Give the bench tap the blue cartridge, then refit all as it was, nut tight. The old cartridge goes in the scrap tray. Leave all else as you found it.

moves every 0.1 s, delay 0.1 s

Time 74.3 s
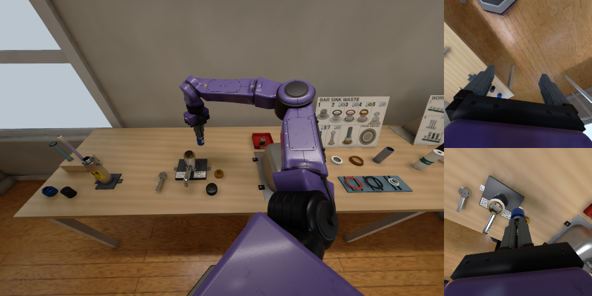C545 R471612374501600500585499553008e548550342 L366569237500600500431500428094e446508212 E454545

R464506479500551501500
R478510488501540501500
R491509495500524501500
hold
hold
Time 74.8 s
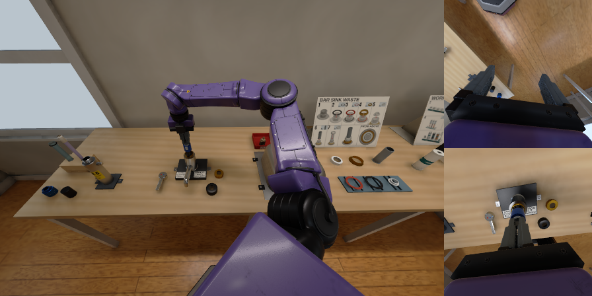C545 R461615368500600500600500503008e541550342 L366569237500600500431500428094e446508212 E454545

hold
hold
R500506500
R501512500
R501517500
R500518500
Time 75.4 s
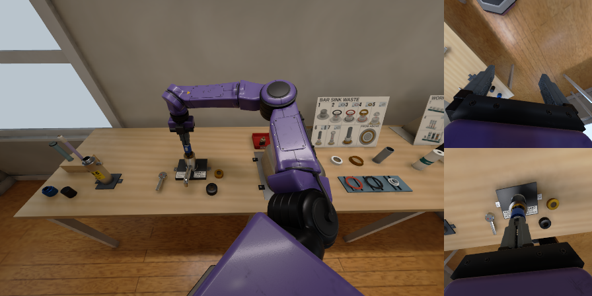C545 R462618368500600500600500502008e541551343 L366569237500600500431500428094e446508212 E454545

R500520500
R500522499
R500521500
R500518500
R500511500
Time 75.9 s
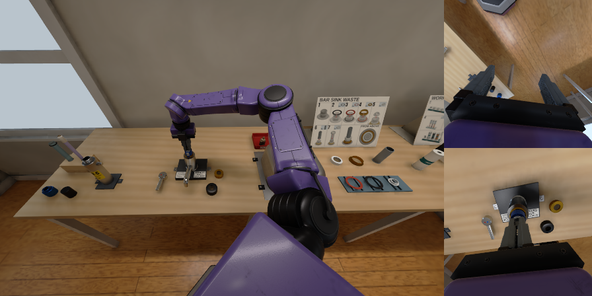C545 R461627368500600500600500503008e540555344 L366569237500600500431500428094e446508212 E454545

hold
hold
R500501500500500500520
hold
R500501500
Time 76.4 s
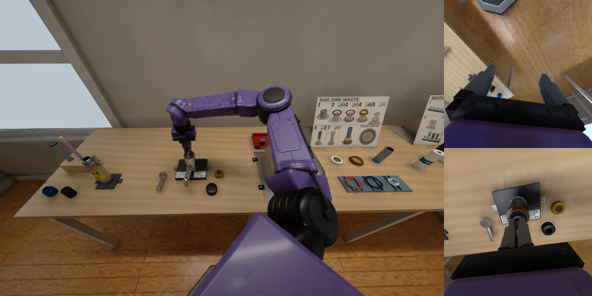C545 R461628369500600500600500503017e540555344 L366569237500600500431500428094e446508212 E454545

hold
R500498499
R500492500
R501485500
R504475499500495500500
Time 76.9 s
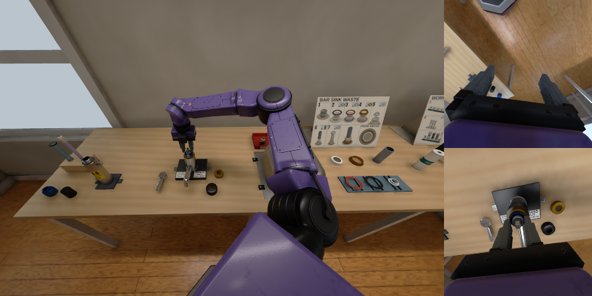C545 R461627368500600500600500502028e540555344 L366569237500600500431500428094e446508212 E454545

R510469497500488499500
R525473493500475500500
R541483490500462500536
R555494487500453500500
R562499485500449500500
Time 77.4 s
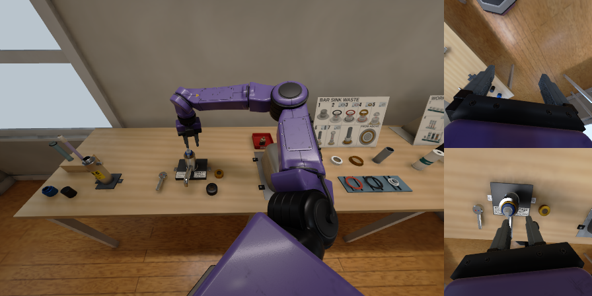C545 R473617366499600500592500540063e554552342 L366569237500600500431500428094e446508212 E454545

R564505484500448499500
R560513484500448499500
R548528486500448499500
R533544490499448499500
R518557495499448499500
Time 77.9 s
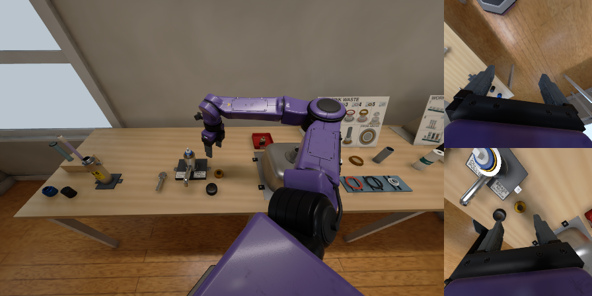C545 R495623360499600501546500589064e574560337 L366569237500600500431500428094e446508212 E454545

R508564498500448499500
R502565499500450499500
R501561499500455500500
R500548500500468500500
R500533500500482501500
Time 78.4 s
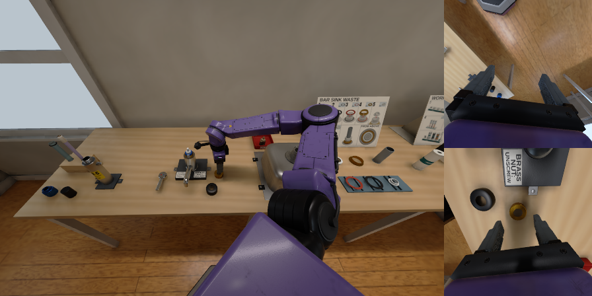C545 R498651359500600500471501596064e573566338 L366569237500600500431500428094e446508212 E454545

R500518500
R500508500500498501500
hold
hold
hold
R500509500
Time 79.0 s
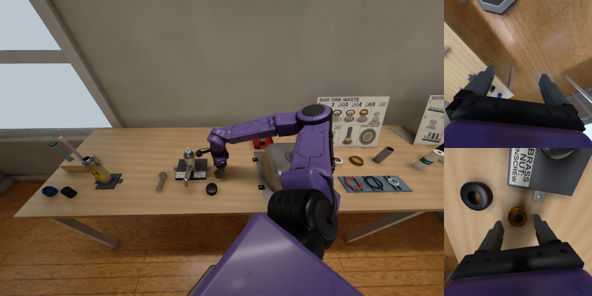C545 R498655359500600500465500594064e572566339 L366569237500600500431500428094e446508212 E454545

R500519500
R500527499
R500527500
R500519500
hold
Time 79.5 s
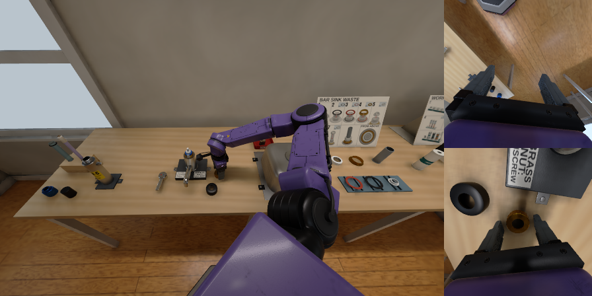C545 R498664359500600500465500594064e568567341 L366569237500600500431500428094e446508212 E454545

hold
R500500499500500500460
R500500499500500500460
R500500500500500500460
R500500500500500500490
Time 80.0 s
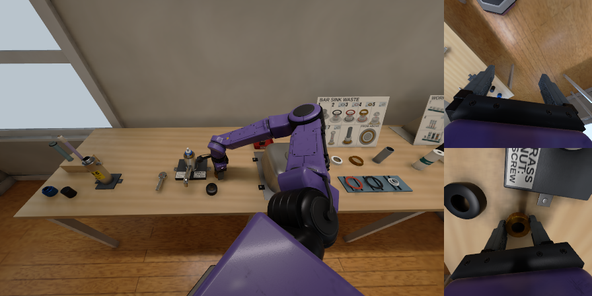C545 R498665359500600500465500594048e568567341 L366569237500600500431500428094e446508212 E454545

R500500500500500500490
R500500500500500500490
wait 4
R500492500
R500483500
R500465500501497500500
R500450500500492500500
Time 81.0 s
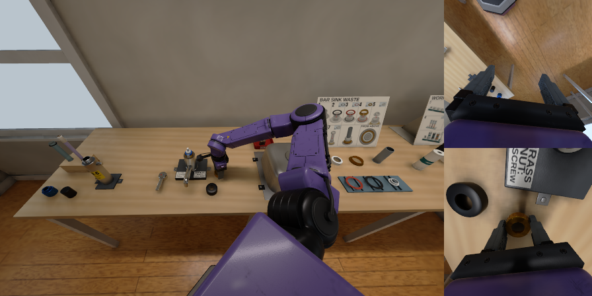C545 R498661359500600500465500594048e570566340 L366569237500600500431500428094e446508212 E454545

R500438500500480500500
R500433500500469499500
R499431499500459499500
R496432500500455499500e505489495
R486438503500453499500
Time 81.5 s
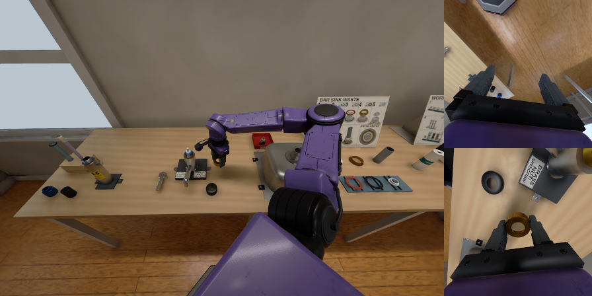C545 R498633359499600500429499570048e577564336 L366569237500600500431500428094e446508212 E454545

R474448507500453499500
R457464512500453499500
R444480514500454500500
R435493516500454500500
R433499516500454501500
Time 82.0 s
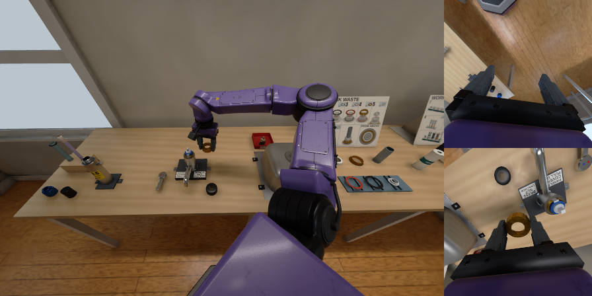C545 R483619363501600500401501516048e565551339 L366569237500600500431500428094e446508212 E454545

R440505514500455501500
R452510511500458501500
R470516507500468501500
R485518504500480501500
R496514502500491501500
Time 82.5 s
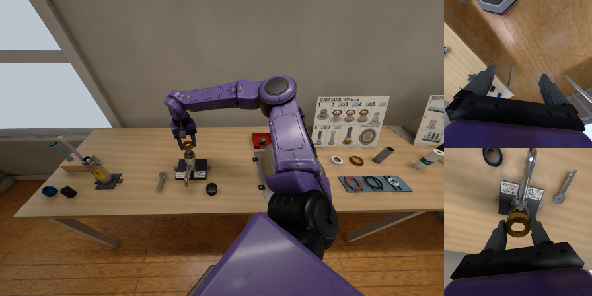C545 R462623368501600500410501456048e539548341 L366569237500600500431500428094e446508212 E454545

hold
hold
R500500500
hold
R500501500
R500506500
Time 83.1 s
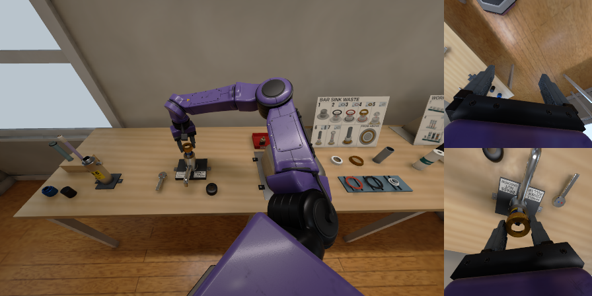C545 R461625368500600500412500453048e538549342 L366569237500600500431500428094e446508212 E454545

R500512500
R500517500
R500518500
R500517500
R500514500
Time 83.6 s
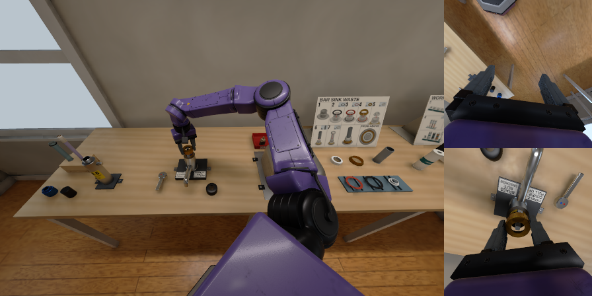C545 R461630368500600500411500453048e537551343 L366569237500600500431500428094e446508212 E454545

R501509499
R500504500
R500501500
hold
hold
R500501500501523500500
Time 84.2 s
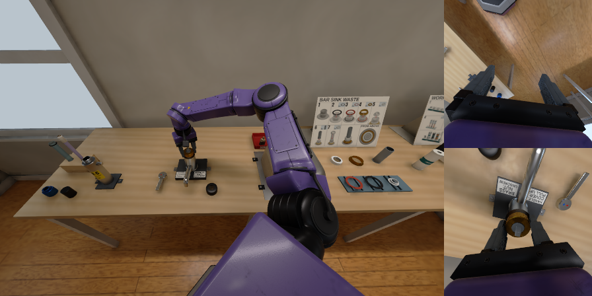C545 R461633369500600500411500453048e537552343 L366569237500600500431500428094e446508212 E454545

R500501500501546500500
R500501500501565500500
R500501500500570500500
R500501500500571500500
R500501500501572500500
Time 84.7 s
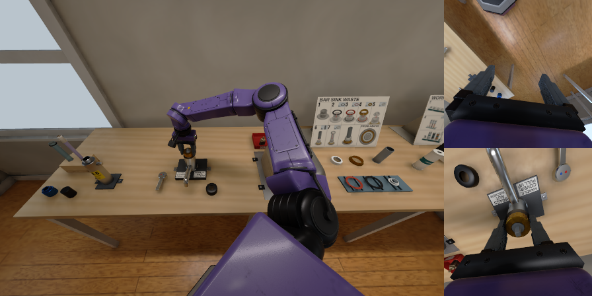C545 R461633369500600500406500533048e537553343 L366569237500600500431500428094e446508212 E454545

R500501500501571500500
R500501500501571500500
R500501500500571500500
R500501500500571500500
R500501500501571500500
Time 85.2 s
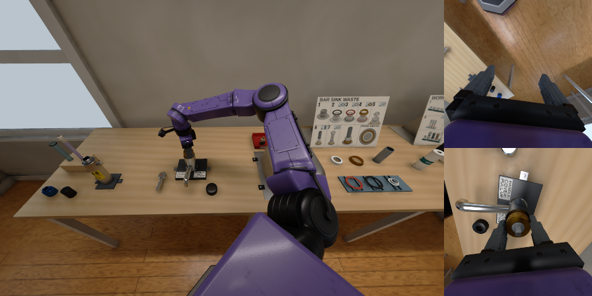C545 R461633368500600500471500596048e537553343 L366569237500600500431500428094e446508212 E454545

R500501500501571500500
R500501500500571500500
R500501500500571500500
R500501500500571500500
R500501500500571500500
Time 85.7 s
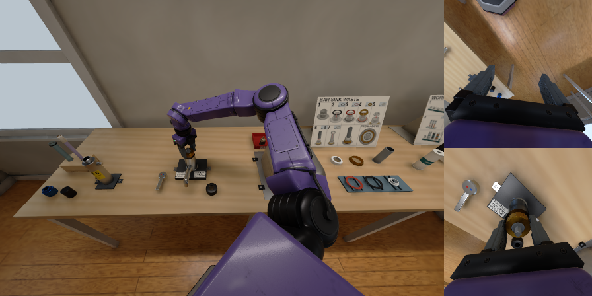C545 R461633369500600500575500566048e538553343 L366569237500600500431500428094e446508212 E454545

R500501500500572500500
R500501500500572500500
R500501500500571500500
R500501500500571500500
R500501500500571500500
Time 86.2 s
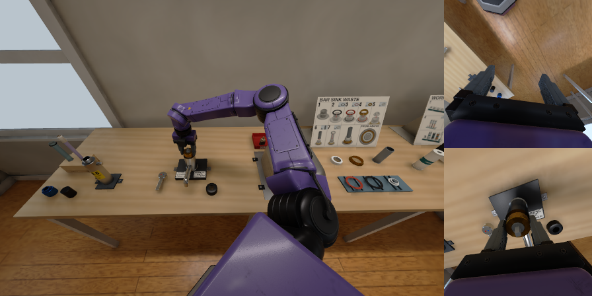C545 R461633368500600500595500468048e538554344 L366569237500600500431500428094e446508212 E454545

R500501500500571500500
R500501500500571500500
R500501500500571500500
R500501500500571500500
R500501500500569500500
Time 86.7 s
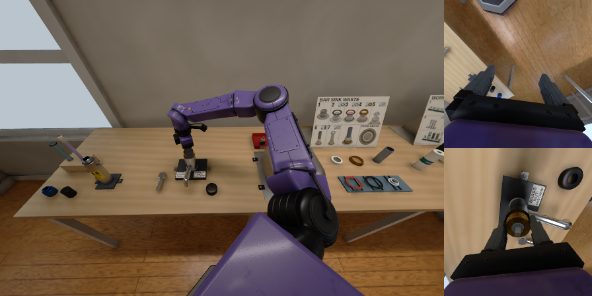C545 R461634368500600500520500402048e538554344 L366569237500600500431500428094e446508212 E454545

R500501500500557500500
R500501500500542500510
R500501500500523500500
R500500500500507500500
R500500500500480500500
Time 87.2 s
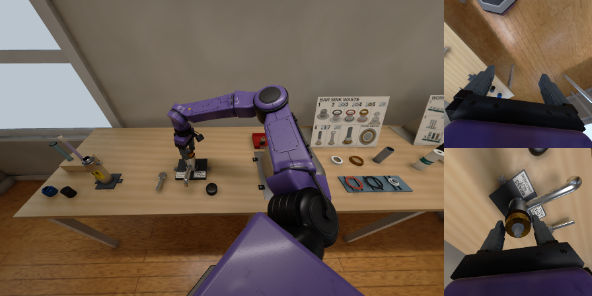C545 R461634368500600500464500407058e538555344 L366569237500600500431500428094e446508212 E454545

R500500500500455500500
R500500500500437500500
R500500500500430500500
R500500500500429500500
R500500500500429500500
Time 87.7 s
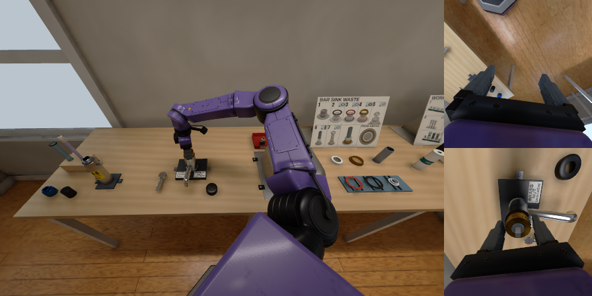C545 R461634368500600500543500410058e538554344 L366569237500600500431500428094e446508212 E454545

R500500500500429500500
R500499500500429500500
R500500500500429500500
R500500500500429500500
R500500500500429500500
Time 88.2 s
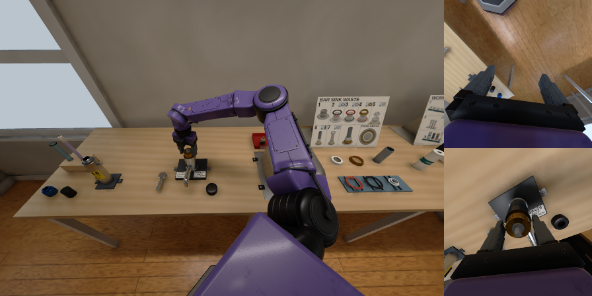C545 R461634369500600500600500492058e538554344 L366569237500600500431500428094e446508212 E454545

R500499500500429500500
R500499500500429500500
R500500500500429500500
R500500500500429500500
R500500500500429500500
